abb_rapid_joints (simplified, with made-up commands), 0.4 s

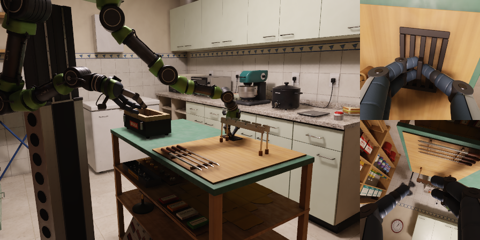R joints -11 -29 141 1 -35 -133, 439 -82 289, 53 59 -60, -84 41 -34, 34, tips 0 -26 146, 12 25 147, -12 25 147. L joints 38 38 39 -16 -46 -151, 564 622 33, -6 -10 -99, 51 85 -11, 2, tips 0 9 144, 12 -9 146, -12 -9 146. Torso joints 792. Base. Camera 1025 -883 440, -46 87 -20, 89 46 -2
T_ROB_R: MoveAbsJ [-10.7,-29.4,140.9,0.9,-35.3,-132.7], v10, fine, tool0;
T_ROB_R: g_MoveTo 33.7;
T_ROB_R: Set_thumb [0.0,-25.9,145.6];
T_ROB_R: Set_index [11.5,24.9,146.5];
T_ROB_R: Set_middle [-11.5,24.9,146.6];
T_ROB_L: MoveAbsJ [38.3,37.7,38.9,-15.7,-45.7,-151.3], v10, fine, tool0;
T_ROB_L: g_MoveTo 1.6;
T_ROB_L: Set_thumb [0.0,9.4,144.2];
T_ROB_L: Set_index [11.5,-9.4,146.0];
T_ROB_L: Set_middle [-11.5,-9.3,146.3];
Set_torso [791.5];
Set_base [0.0,0.0,0.0];

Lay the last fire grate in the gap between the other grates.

T_ROB_R: MoveAbsJ [-10.6,-29.6,141.0,1.1,-35.2,-133.0], v10, fine, tool0;
T_ROB_R: Set_thumb [0.0,-25.9,145.5];
T_ROB_R: Set_index [11.5,25.0,146.5];
T_ROB_R: Set_middle [-11.5,24.8,146.9];
T_ROB_L: MoveAbsJ [38.2,34.0,55.3,-13.3,-57.9,-155.3], v200, fine, tool0;
T_ROB_L: g_MoveTo 0.0;
T_ROB_L: Set_thumb [0.0,-16.3,129.2];
T_ROB_L: Set_index [11.5,10.2,135.6];
T_ROB_L: Set_middle [-11.5,12.2,135.6];
Set_base [0.1,0.0,0.0];
